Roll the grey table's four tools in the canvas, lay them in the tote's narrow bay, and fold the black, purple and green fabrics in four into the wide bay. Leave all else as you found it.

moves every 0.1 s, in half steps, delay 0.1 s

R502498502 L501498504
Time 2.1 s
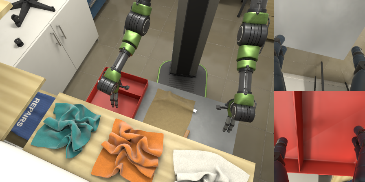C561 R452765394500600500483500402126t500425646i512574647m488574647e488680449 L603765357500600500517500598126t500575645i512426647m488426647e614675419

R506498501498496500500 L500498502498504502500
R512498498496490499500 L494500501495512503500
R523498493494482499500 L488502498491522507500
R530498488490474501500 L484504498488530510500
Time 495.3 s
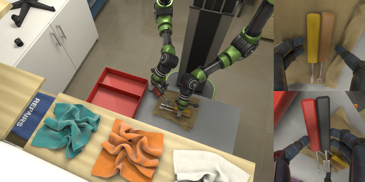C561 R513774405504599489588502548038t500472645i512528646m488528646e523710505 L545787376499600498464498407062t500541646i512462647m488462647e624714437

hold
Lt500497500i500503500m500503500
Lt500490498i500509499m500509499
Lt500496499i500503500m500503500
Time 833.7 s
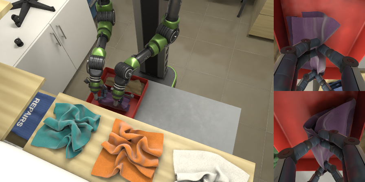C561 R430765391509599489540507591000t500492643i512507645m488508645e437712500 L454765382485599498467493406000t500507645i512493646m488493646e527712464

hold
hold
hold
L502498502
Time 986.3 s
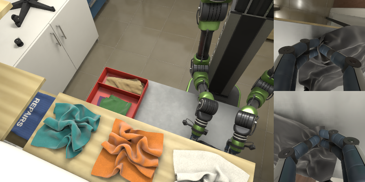C561 R558780330491597476544526586000t500492644i512507646m488508645e577766438 L601781312491597476475474407000t500508643i512492645m488492646e662765403

R509492546496504501500 L526492542498496502500
R509494546498504500500 L526492542498496502500
R510494544498504500500 L528494541498496502500
R510492544498504500500 L528494541498496502500
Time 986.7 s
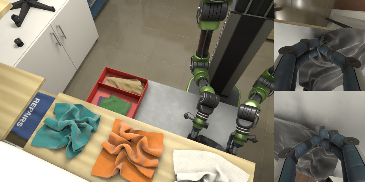C561 R560779338490596474546528584000t500492644i512507646m488508645e578768445 L606779319490596474477472407000t500508643i512492645m488492646e667767409

R510492544496504499500 L528492541498496502500
R508490544496506499500 L528490541497494504500
R508490544496506499500 L529490539
R508488544496504501500 L529488539497496504500
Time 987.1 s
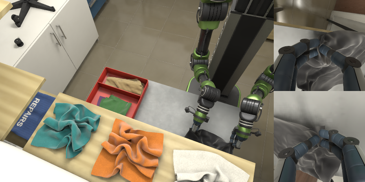C561 R561778346490595472549529582000t500492644i512507646m488508645e579769453 L611778326489595472480470407000t500508643i512492645m488492646e672769415

R508486544496504501500 L529488539497496504500
R507486546496504501500 L529486539495494503500
R508486544496504499500 L529486539496494501500
R507490535496504499500 L524488532496496501500
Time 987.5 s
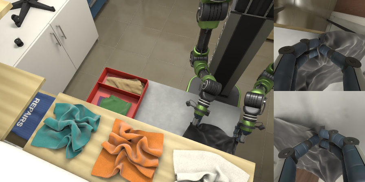C561 R563776353488595470551532580000t500492644i512507646m488508645e579770460 L616776332488595470484468407000t500508643i512492645m488492646e677770421

R504492527 L517490523
L510494512
L505498507
hold
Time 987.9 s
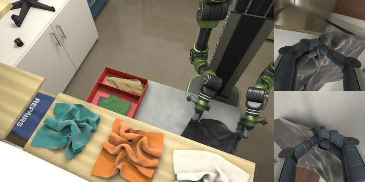C561 R563774358488594468552533579000t500492644i512507646m488507645e579770465 L619774337488594468486466407000t500508643i512492645m488492646e681770425

hold
R502498502
hold
R502494502 L500494502
R500486502e500492500 L500486500e498492498
R500476502e500480500 L500476500e498480498
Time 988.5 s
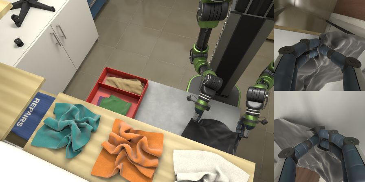C561 R564774358488594469552533579000t500492644i512507646m488507645e579770465 L620774337488594468486467407000t500508643i512492645m488492646e681770425

R500466502e500466502 L502466502e500466500
R502458502e500458502 L502458502e500458500
R502450502e500452498 L502448502e500452500
R502440502e501450496 L500440502e497450495
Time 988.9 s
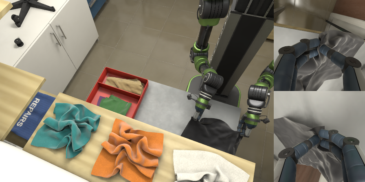C561 R563769358488594468552533579000t500492643i512507646m488507645e579765465 L620769337488594468486467407000t500508643i512492645m488492646e681765425

R500438500e501448494 L500436502e495448495
R500440500e501448496 L500440502e496448497
R500444502e500448498 L502444502e500448500
R502446502e500448500 L502448502e500448500
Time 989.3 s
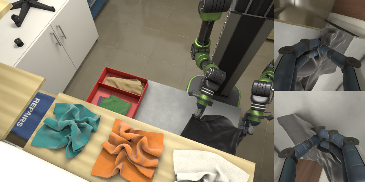C561 R563758358488594468552533579000t500492643i512507646m488507645e579756464 L619758337488594468486467407000t500508643i512492645m488492646e680756424

R502448502e500448502 L502448502e500448500
R502448502e500448500 L500448502e500448500
R500446502e500448500 L500446500e498448498
R500448502e500448500 L500448500e500448500
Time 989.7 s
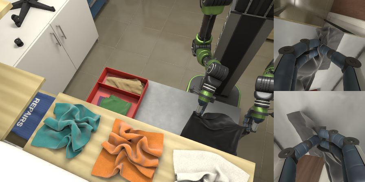C561 R564749358488594469552533579000t500492643i512507646m488507645e579747464 L620749337488594468486467407000t500508643i512492645m488492646e680747424

R500446502e500448500 L502446502e500448500
R502448502e500448502 L502448502e500448500
R502446502e500448500 L502446502e500448500
R502446502e500448498 L500446502e498448500
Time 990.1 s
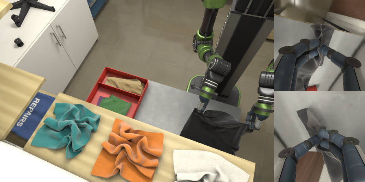C561 R563740358488594469552533579000t500492643i512507646m488507645e579738464 L620740337488594468486467407000t500508643i512492645m488492646e680738424

R500446500e500448500 L500448502e500448500
R500446500e500448500 L500446502e500448500
R500446502e500448500 L502446502e500448500
R502446502e500448500 L502446502e500448500
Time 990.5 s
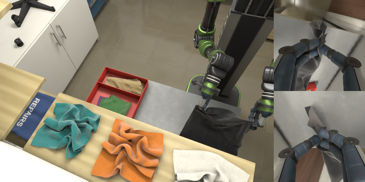C561 R563730358488594469552533579000t500492643i512507646m488507645e579728464 L619731337488594468486467407000t500508643i512492645m488492646e680728424

R502446502e500448500 L502446502e500448500
R502448502e500448502 L502448502e500448500
R502448502e500448500 L500448502e500448500
R500448502e500448502 L500448502e500448500
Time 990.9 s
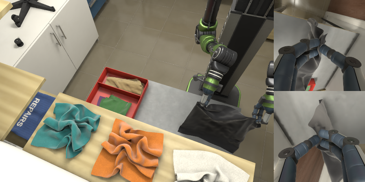C561 R564721358488594469552533579000t500492643i512507646m488507645e579719464 L620721337488594468486467407000t500508643i512492645m488492646e680719424

R500446502e500448500 L500446502e500448500
R500446502e500448500 L502446502e500448500
R502446502e500448500 L502446502e500448500
R502450502e500448502 L502448502e500448500
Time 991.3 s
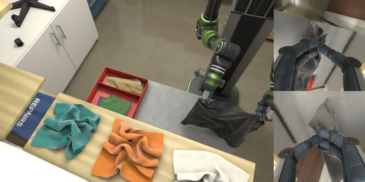C561 R563712358488594469552533579000t500492643i512507646m488507645e579710464 L619712337488594468486467407000t500508643i512492645m488492646e680710424

R502456502e499448506 L502454502e502448502
R502464502e499454508 L502464502e503454505
R502474502e499468506 L502476502e503468505
Re500484502 L500486502e502484502
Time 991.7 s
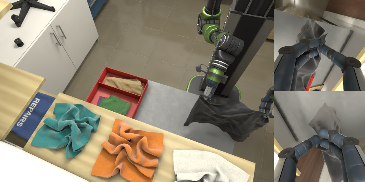C561 R563704358488594469552533579000t500492643i512507646m488507645e579701464 L620704337488594468486467407000t500508643i512492645m488492646e681700425

hold
R500496502
hold
hold
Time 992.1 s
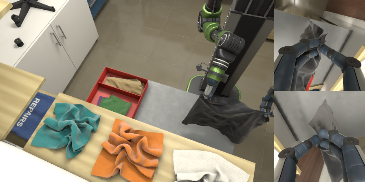C561 R564703358488594469552533579000t500492643i512507646m488507645e579698465 L619702337488594468486467407000t500508643i512492645m488492646e681698425

hold
hold
hold
L502498502
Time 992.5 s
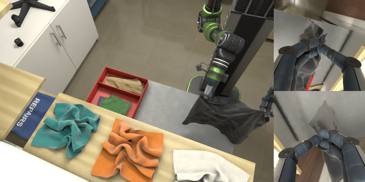C561 R563702358488594469552533579000t500492643i512507646m488507645e579698465 L619702337488594468486467407000t500508643i512492645m488492646e681698425

hold
hold
hold
hold
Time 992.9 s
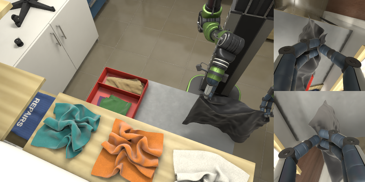C561 R563702358488594469552533579000t500492643i512507646m488507645e579698465 L619702337488594468486467407000t500508643i512492645m488492646e681698425

hold
hold
hold
hold
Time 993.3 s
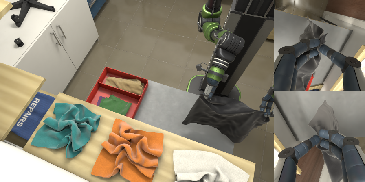C561 R563702358488594469552533579000t500492643i512507646m488507645e579698465 L619702337488594468486467407000t500508643i512492645m488492646e681698425

hold
hold
hold
hold
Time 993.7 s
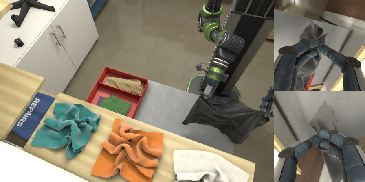C561 R563702358488594469552533579000t500492643i512507646m488507645e579698465 L619702337488594468486467407000t500508643i512492645m488492646e681698425

hold
hold
hold
hold
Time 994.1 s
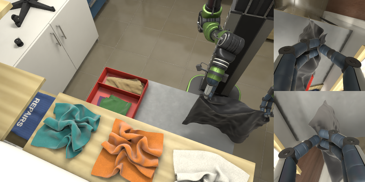C561 R563702358488594469552533579000t500492643i512507646m488507645e579698465 L619702337488594468486467407000t500508643i512492645m488492646e681698425

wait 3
R498498502
R495498503 L504498503
R491498505 L506498501
R489498506
R487498508 L506500499
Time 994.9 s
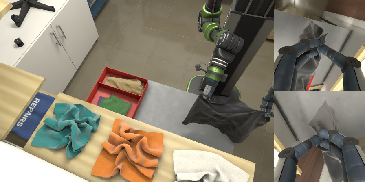C561 R562702359488594469552533579000t500492643i512507646m488507645e579698465 L620702337488594468486467407000t500508643i512492645m488492646e681698425

R487498508498498502500 L506500501
R487500508 L508500501
R489500508 L506498501498502500500
R487498508 L506498499
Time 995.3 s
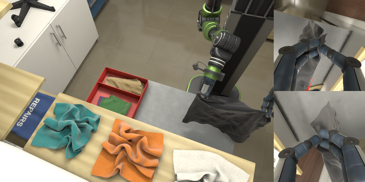C561 R560702360488594468551534579000t500492643i512507646m488507645e579698466 L621702336488594468486467407000t500508643i512492645m488492646e681698426

R487498508 L506498499
R487498508500498500500 L506498501500502500500
R487500508 L506498501
R487498508500498502500 L506498501
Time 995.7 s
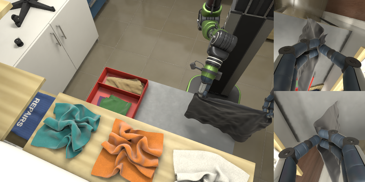C561 R558702361488594468551534579000t500493643i512507645m488507645e579698468 L622702336488594468484466407000t500508643i512492645m488492646e682698426

R487498508 L506498501
R491498507i500497499 L506500501
R491500505 L506500501
hold
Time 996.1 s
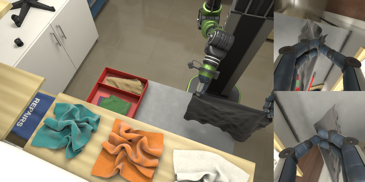C561 R555702362488594467550534579000t500493643i512506645m488507645e580698469 L622702336487594468484466407000t500508642i512493645m488492646e682698426

Rm500496499
hold
hold
hold
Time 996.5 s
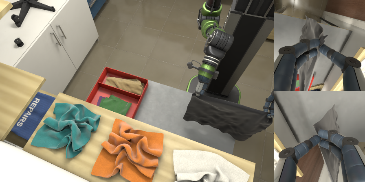C561 R555702362488594467550534580000t500493643i512506645m488507645e580698469 L622702336487594468484466407000t500508642i512493645m488492646e682698426

hold
hold
hold
hold
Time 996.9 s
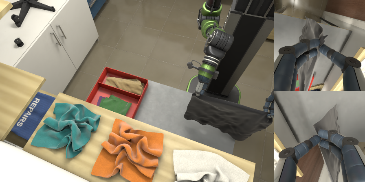C561 R555702362488594467550534580000t500493643i512506645m488507645e580698469 L622702336487594468484466407000t500508642i512493645m488492646e682698426

hold
hold
hold
hold
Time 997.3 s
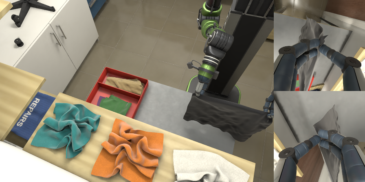C561 R555702362488594467550534580000t500493643i512506645m488507645e580698469 L622702336487594468484466407000t500508642i512493645m488492646e682698426

hold
hold
hold
hold
hold
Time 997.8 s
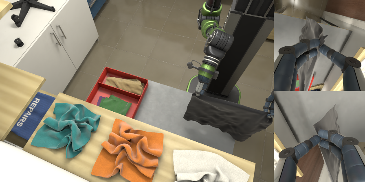C561 R555702362488594467550534580000t500493643i512506645m488507645e580698469 L622702336487594468484466407000t500508642i512493645m488492646e682698426

hold
hold
B498494500
B493483499
R495498505500500500500 B487471497
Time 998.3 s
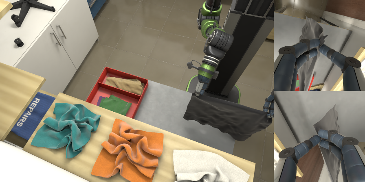C561 R554702362487594468550534580000t500493643i512506645m488507645e579698469 L622703336487594468484466407000t500508642i512493645m488492646e682698427

B483460496
B479451496
B477445496
B476443496
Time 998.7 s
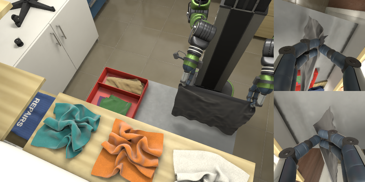C561 R538702377487594468551534579000t500493643i512506645m488507645e567698482 L605702351487594468483466407000t500508642i512493645m488491646e669698438

B476443495
B478448496
B481455496
L508500497500500500500 B485464497
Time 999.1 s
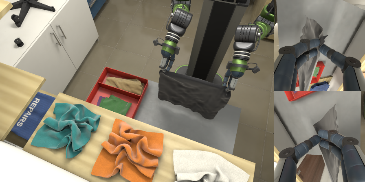C561 R517702396487594468552534578000t500493643i512506645m488507645e547698500 L584702369487594468482466408000t500508642i512493645m488491646e649698456

B489475498
B495487499
hold
hold
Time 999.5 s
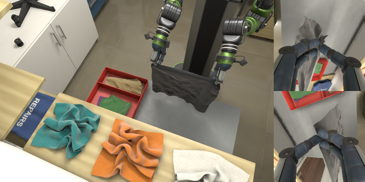C561 R510702404487594468552534578000t500493643i512506645m488507645e538698509 L576702376487594468481466408000t500508642i512493645m488491646e640698464

hold
hold
hold
hold
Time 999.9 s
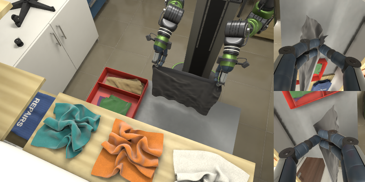C561 R511702402486594468552534578000t500493643i512506645m488507645e539698509 L578702374486594468481466408000t500508642i512493645m488491646e640698464

hold
hold
hold
L506500499
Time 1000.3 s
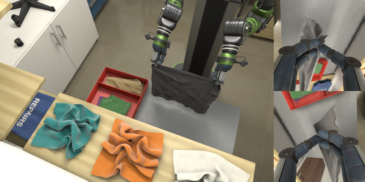C561 R510702403487594468552534578000t500493643i512506645m488507645e538698509 L577702375487594468481466408000t500508642i512493645m488491646e640698464

hold
L501498504
R499498504 L499498504
hold
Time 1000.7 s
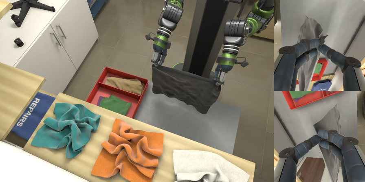C561 R511702403487594468552534578000t500493643i512506645m488507645e538698509 L577702375487594468481466408000t500508642i512493645m488492646e640698464

hold
hold
hold
hold
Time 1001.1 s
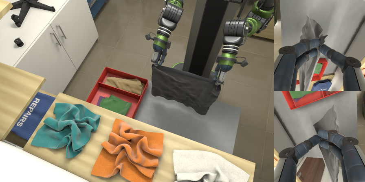C561 R511702403487594468552534578000t500493643i512506645m488507645e538698509 L577702375487594468481466408000t500508642i512493645m488492646e640698464

R505500509502500500500 L507502509502500500500
R510502516504500499500 L512504516504500499500
R517504525508500497500 L517508525508500497500
R520506531511500496500 L520510531511498496500
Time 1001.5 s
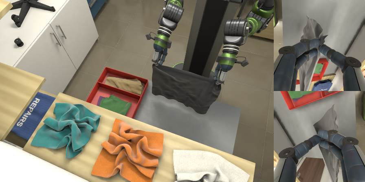C561 R512702404487594469552533579000t500493643i512506645m488507645e539698510 L578703377487594470481468407000t500508642i512493645m488492646e640698464

R523506534513498496500 L523512536511498496500
R523506534513498496500 L523512536511500496500
R523508536513498496500 L523512536511500496500
R523508536513500494500 L523512536513500496500
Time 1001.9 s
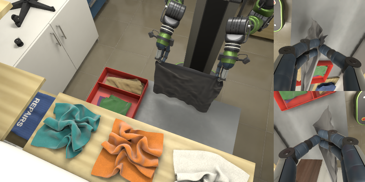C561 R516704410490597476552526581000t500493643i512506645m488506645e539698511 L582705382490597476481474405000t500508642i512493645m488492646e642698467

R523506534513500494500 L523512538513498494500
R525506534513498496500 L523512536513498494500
R523508534513498496500 L521514535511500496500
R523508536513498496500 L521512535511500496500
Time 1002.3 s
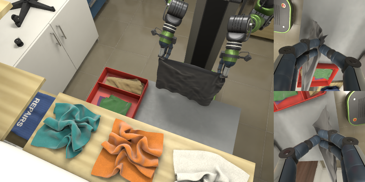C561 R520705416493598483552518583000t500493643i512506645m488506645e539698513 L586708389493598483481482404000t500508642i512493645m488492646e645698469

R523506534513498494500 L521512537511500496500
R525506534513498494500 L523512538513498496500
R523508534513500494500 L523514538513498496500
R523510534513500496500 L521514535513498496500
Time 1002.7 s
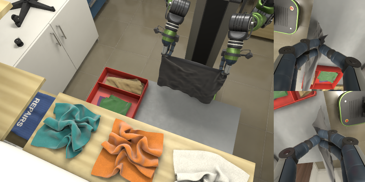C561 R524707422497600491552509585000t500493643i512506645m488506645e538698515 L590710395496599490481489402000t500508642i512493645m488492646e648698472

R519514533513500496500 L519516535513500494500
R517518533515498494500 L519518535515500494500
R513522532515500494500 L515522533515500494500
R512526530515500494500 L513526532515500494500
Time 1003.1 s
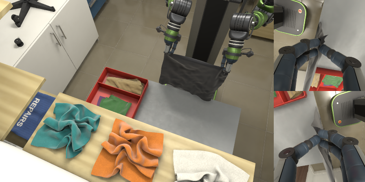C561 R528710427500600499552501586000t500493643i512506645m488506645e538698517 L593713401499600498481498402000t500508642i512493645m488492646e650698474

R510528528515500494500 L512528530515500494500
R510528526515500494500 L512528530515500494500
R509530522513500494500 L510530528515500494500
R508534517511500496500 L509534524513500496500
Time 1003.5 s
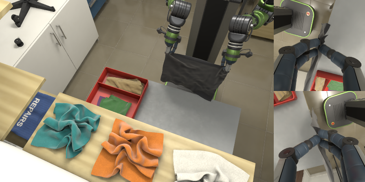C561 R530715432503600508552491585000t500493643i512506645m488506645e538697519 L595718406503600507481508402000t500508642i512493645m488492646e651697476

R501536506 L506538513508500497500
R499534496 L502538500504500499500
R492526483 L496530485500500500500
R490518472496500501500 L490520474498500502500
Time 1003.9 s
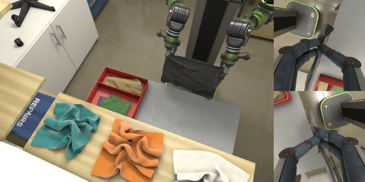C561 R530721433505599512551487585000t500493643i512506645m488506645e538697520 L596725408505599512481513403000t500508642i512493645m488492646e652697477

R487510466493500503500 L487512466496500501500
R487504464493500503500 L485506461493500503500
R487502464493500503500 L486502459493500503500
R487500464493500503500 L487502462493500503500
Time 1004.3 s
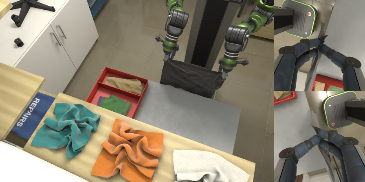C561 R527723426504599509552490585000t500493643i512506645m488506645e538698517 L594727402504599510481511402000t500508642i512493645m488492646e650697475

R488502472 L488502470494500501500
R491500478496500501500 L491500478
L496500489
L499498496498500502500
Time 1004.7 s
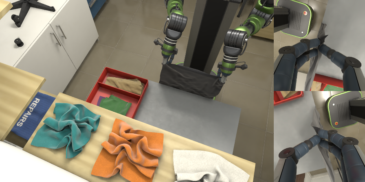C561 R525723421503600507552493585000t500493643i512506645m488506645e538698513 L591728396503600507481508402000t500508642i512493645m488492646e647698472

hold
R502498502
hold
hold
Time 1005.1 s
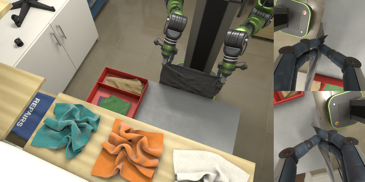C561 R525723421503600506552493585000t500493643i512506645m488506645e538698513 L591728396502600507481507402000t500508642i512493645m488492646e647698472

hold
hold
hold
hold
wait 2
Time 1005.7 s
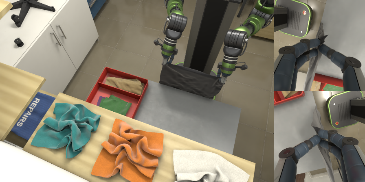C561 R525723421503600506552493585000t500493643i512506645m488506645e538698512 L591728396502600507481507402000t500508642i512493645m488492646e647698472

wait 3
R499504496 L499504496
R496510487498498502500 L496508489498500502500
R491516476496498501500 L493516481496500501500
R488520470493498503500 L492520475494502501500
